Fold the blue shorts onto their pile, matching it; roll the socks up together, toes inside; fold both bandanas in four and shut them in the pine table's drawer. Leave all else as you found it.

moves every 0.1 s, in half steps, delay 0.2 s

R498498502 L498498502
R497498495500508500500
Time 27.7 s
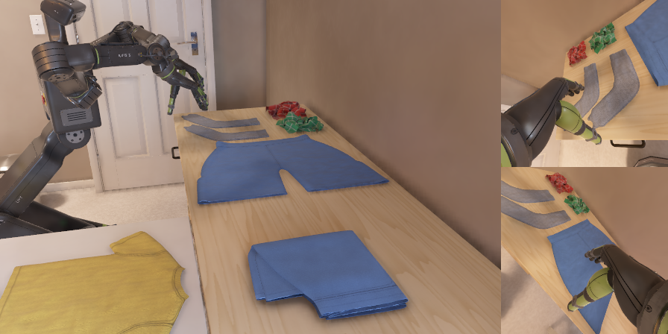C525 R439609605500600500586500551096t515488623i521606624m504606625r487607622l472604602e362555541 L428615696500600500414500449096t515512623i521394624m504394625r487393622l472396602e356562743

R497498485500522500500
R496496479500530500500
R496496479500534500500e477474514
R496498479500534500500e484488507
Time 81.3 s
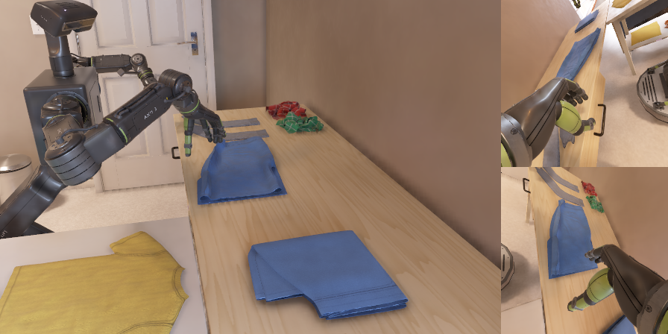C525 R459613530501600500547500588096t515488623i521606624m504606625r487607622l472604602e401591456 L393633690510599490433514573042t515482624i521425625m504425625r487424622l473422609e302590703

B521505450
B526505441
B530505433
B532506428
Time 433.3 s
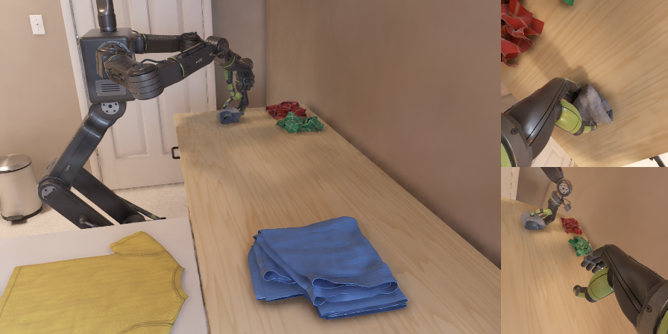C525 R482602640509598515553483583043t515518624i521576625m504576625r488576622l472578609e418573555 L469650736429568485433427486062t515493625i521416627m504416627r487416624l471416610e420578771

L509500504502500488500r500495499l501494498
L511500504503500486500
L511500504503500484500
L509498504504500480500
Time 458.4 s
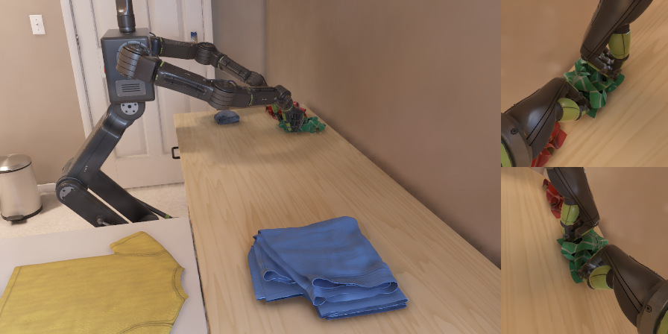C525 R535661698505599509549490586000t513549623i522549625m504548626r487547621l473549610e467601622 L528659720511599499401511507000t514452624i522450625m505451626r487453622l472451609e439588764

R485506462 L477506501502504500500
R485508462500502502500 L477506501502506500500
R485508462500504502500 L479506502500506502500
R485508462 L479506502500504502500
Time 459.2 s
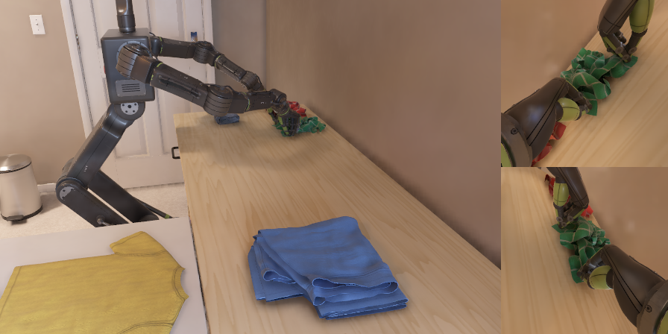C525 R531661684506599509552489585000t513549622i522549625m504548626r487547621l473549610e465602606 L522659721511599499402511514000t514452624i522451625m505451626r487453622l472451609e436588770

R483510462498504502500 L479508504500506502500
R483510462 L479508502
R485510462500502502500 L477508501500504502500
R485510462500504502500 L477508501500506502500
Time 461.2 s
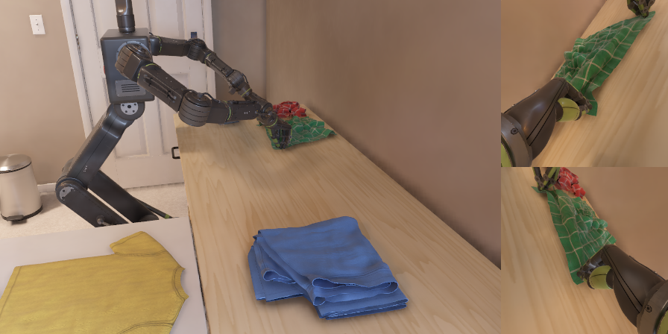C525 R519661649507599509561488579000t513549622i522549625m504548626r487547621l473549610e450599573 L504658722510599496406511533000t514452624i522451625m505451626r487453622l472451609e426587783

hold
R495510497498502502500
hold
hold
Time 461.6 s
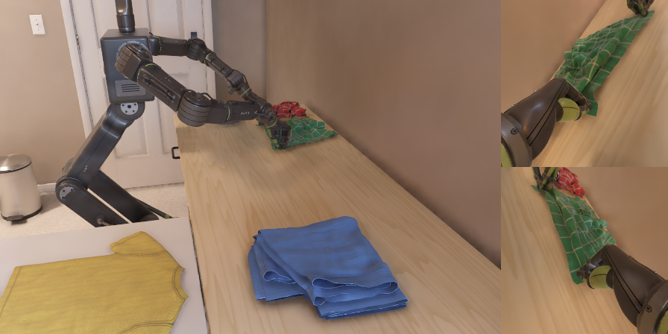C525 R519661649507599509561488579000t513549622i522549625m504548625r487547621l473549610e449599573 L503658722510599496407511534000t514452624i522451625m505451626r487453622l472451609e426586783

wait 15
R491508492 L490508498502498502500
R481508482 L476508489502496502500
R471508473499498504500 L466508479500494502500
R465508472 L460508475500492502500
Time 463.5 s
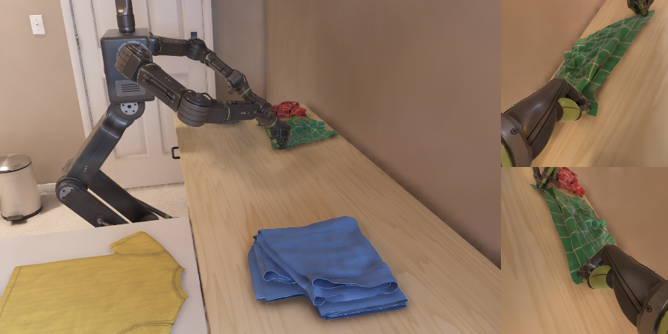C525 R519661648508599509561489578000t513549622i522549625m504548626r487547621l473549610e449599572 L503658722510599497406510533000t514452624i522450625m505451626r487453622l472451609e426586783

R465508472 L460508475500492502500
R465510472 L462508476500494502500
R467510471498498502500 L462508476500494502500
R465508470 L463508474500494502500
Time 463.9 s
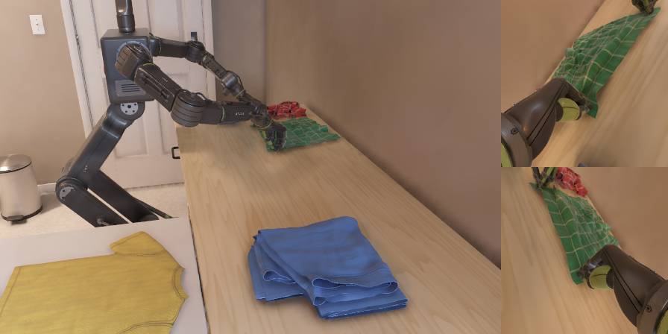C525 R512661642507599509561489579000t513549622i522549625m504548626r487547621l473549610e443597565 L496658717510599497405510528000t514452624i522450625m505451626r487453622l472451609e424590784

R465508472 L461508473500492502500
R465510472 L461508473500492502500
R465508472 L460508475502494502500
R465508470499498504500 L462508476502494502500
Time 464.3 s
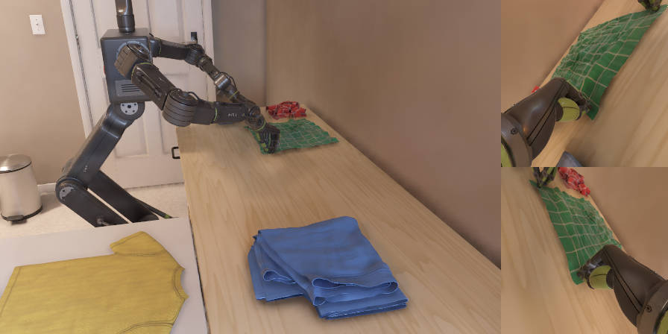C525 R507661638507599508560489579000t513549622i522549625m504548626r487547621l473549610e440595561 L490658712510599498404510524000t514452624i522450625m505451626r487453622l472451609e424593783

R465508472 L462508476500494502500
R465508472 L460508475500492502500
R468508475 L466508479
L478508487
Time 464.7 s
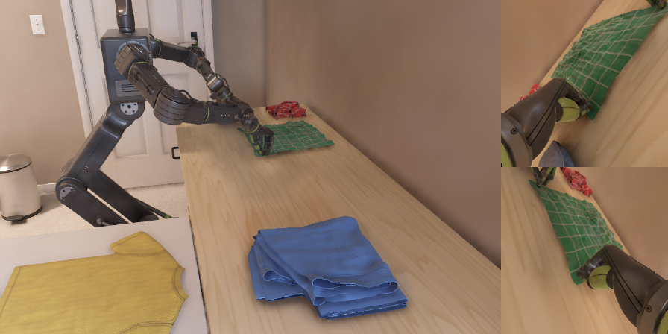C525 R501661632507599508559489580000t513549622i522549625m504548626r487547621l473549610e434592557 L483659707510599499403510520000t514452624i522450625m505451626r487453622l472451609e424596782

hold
hold
hold
L494508501500498500500
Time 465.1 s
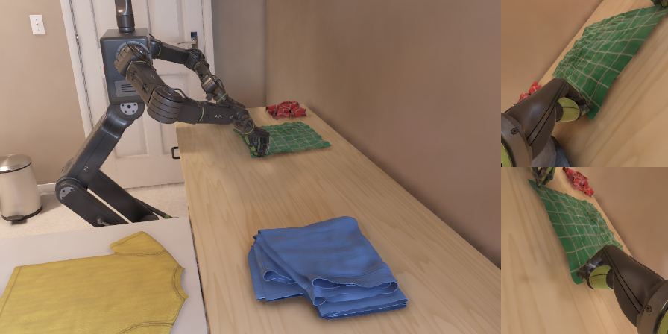C525 R497661629507599508559489580000t513549622i522549625m504548625r487547621l473549610e431590554 L479659704510600499402510518000t514452624i522450625m505452626r487453622l472451609e424598780

hold
L496508501500500502500
hold
hold
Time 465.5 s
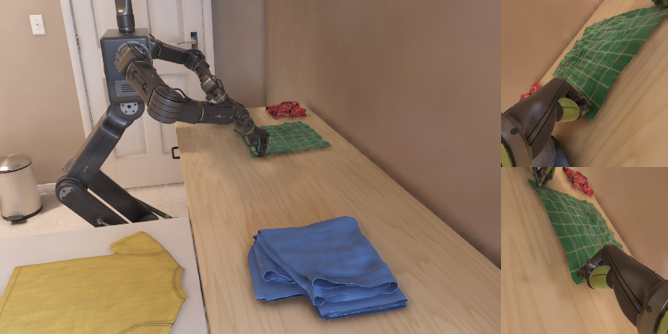C525 R497661629506599508559490580000t513549622i522549625m504548625r487547621l473549610e431590554 L479659704510599499402510517000t514452624i522450625m505452626r487453622l472451609e424599780

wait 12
R493508496 L494506501
R483508494500498502500 L486506499
R475506495499496504500 L480506498498502502500
R469506493499496504500 L476506497
R469506493500496502500 L474506499500502500500
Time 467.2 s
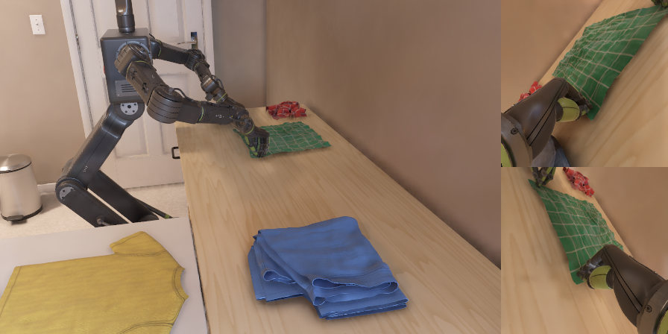C525 R497661629506599508559489580000t513549622i522549625m504548625r487547621l473549610e431590554 L478659704510599499402510517000t514452624i522450625m505451626r487453622l472451609e424599780

R469506493500496502500 L474506499500502500500
R472506496500496502500 L476506497500502502500
R480506498 L484506499500502502500
hold
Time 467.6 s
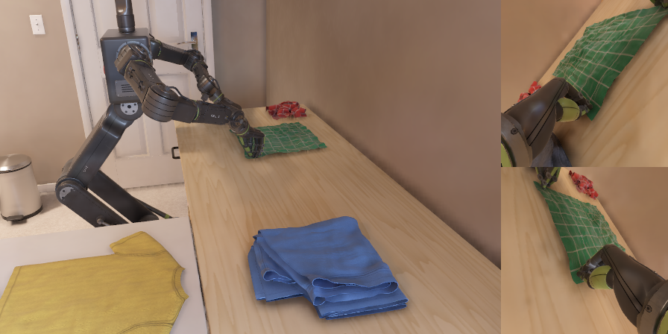C525 R491661628506599508556490582000t513549622i522549625m504548626r487547621l473549610e428588552 L474659703511599498402511519000t514452624i522450625m505451626r487453622l472451609e422600781

hold
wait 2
R494504499 B498500500
B489500500
B474500500
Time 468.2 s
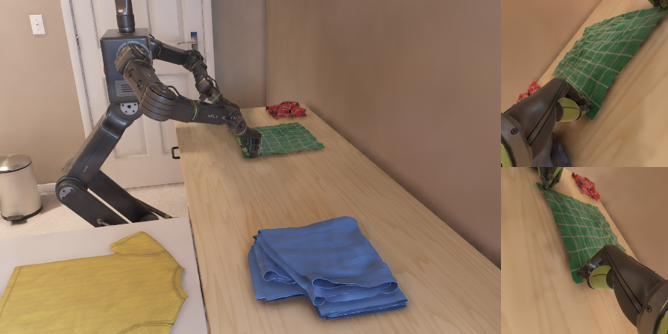C525 R490661627506599508555490583000t513549622i522549625m504548625r487547621l473549610e427587551 L473659703510599498403511520000t514452624i522450625m505451626r487453622l472451609e422600782

B459500500
B449500500
B442500499
B441500499
